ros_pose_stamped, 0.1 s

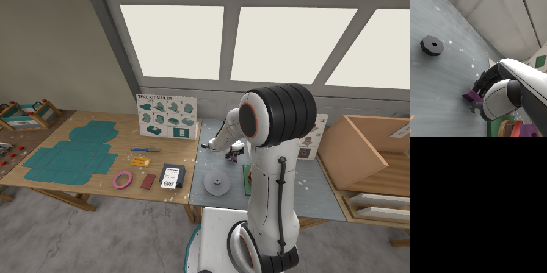R 520 31 27, -9 -26 -96, 91 -41 2, 18, tips 21 48 176, 34 87 178, 9 87 177, -15 61 80, -31 59 72. Base. Camera 19 164 799, 65 6 -76, 9 -100 0
pose: {position: {x: 0.5199, y: 0.0310, z: 0.0275}, orientation: {x: 0.834, y: 0.535, z: -0.110, w: 0.083}}
gripper: {position: 0.0177}
thumb: {thumb_x: 0.0215, thumb_y: 0.0476, thumb_z: 0.1762}
index: {index_x: 0.0341, index_y: 0.0867, index_z: 0.1780}
middle: {middle_x: 0.0089, middle_y: 0.0865, middle_z: 0.1774}
ring: {ring_x: -0.0146, ring_y: 0.0611, ring_z: 0.0796}
little: {little_x: -0.0311, little_y: 0.0592, little_z: 0.0724}
base: {forward: 0.0000, left: 0.0000, turn_left: 0.000}

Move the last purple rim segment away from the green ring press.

pose: {position: {x: 0.5197, y: 0.0312, z: 0.0235}, orientation: {x: 0.834, y: 0.535, z: -0.106, w: 0.084}}
gripper: {position: 0.0023}
thumb: {thumb_x: 0.0224, thumb_y: 0.0561, thumb_z: 0.1740}
index: {index_x: 0.0329, index_y: 0.0815, index_z: 0.1763}
middle: {middle_x: 0.0085, middle_y: 0.0824, middle_z: 0.1763}
ring: {ring_x: -0.0150, ring_y: 0.0617, ring_z: 0.0792}
little: {little_x: -0.0300, little_y: 0.0585, little_z: 0.0730}
base: {forward: -0.0002, left: 0.0002, turn_left: 0.000}
